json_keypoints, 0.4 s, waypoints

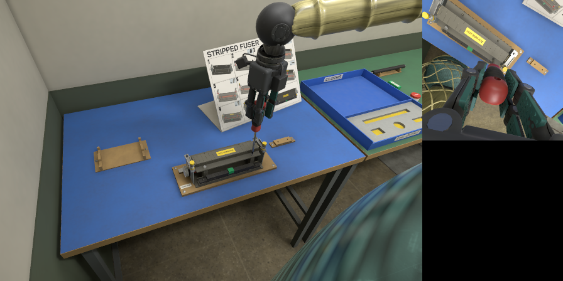R 526 -368 238, 0 -1 -100, 1 -100 1, 31. Base. Camera 174 101 671, 55 -47 -69, -63 -78 3
{"arm": {"points": [525.0, -367.0, 358.3, 525.4, -342.6, 238.1, 525.7, -393.6, 238.6]}, "base": [0.0, 0.0, 0.000]}

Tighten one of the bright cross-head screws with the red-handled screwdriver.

{"arm": {"points": [527.7, -369.9, 354.8, 540.3, -353.1, 234.8, 515.8, -386.8, 234.7]}, "base": [0.0, 0.1, 0.000]}
